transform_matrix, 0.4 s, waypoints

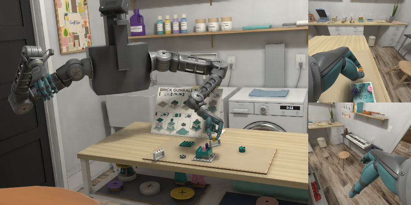R 380 -382 393, 11 41 -91, 97 -26 0, 96, tips 15 -12 123, 21 106 124, 4 106 125, -13 107 122. L 525 312 116, 46 -31 -83, -56 -83 0, 4, tips 15 -33 124, 16 -58 126, 7 -45 63, -10 -42 56. Base. Camera 1935 -416 645, -93 29 -21, 31 95 -7
right matrix: 0.233 0.967 0.106 0.380 0.877 -0.256 0.406 -0.382 0.420 -0.001 -0.908 0.393; gripper: 0.096; thumb: 0.015 -0.012 0.123; index: 0.021 0.106 0.124; middle: 0.004 0.106 0.125; ring: -0.013 0.107 0.122
left matrix: 0.695 -0.555 0.457 0.525 -0.461 -0.832 -0.310 0.312 0.552 0.004 -0.834 0.116; gripper: 0.004; thumb: 0.015 -0.033 0.124; index: 0.016 -0.058 0.126; middle: 0.007 -0.045 0.063; ring: -0.010 -0.042 0.056
base: 0.000 0.000 0.000

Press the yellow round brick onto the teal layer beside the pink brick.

right matrix: 0.233 0.967 0.106 0.380 0.877 -0.256 0.406 -0.383 0.420 -0.001 -0.908 0.393
left matrix: 0.620 -0.675 0.400 0.493 -0.562 -0.737 -0.375 0.265 0.548 0.008 -0.836 0.102; gripper: 0.000; thumb: 0.017 -0.048 0.120; index: 0.018 -0.044 0.120
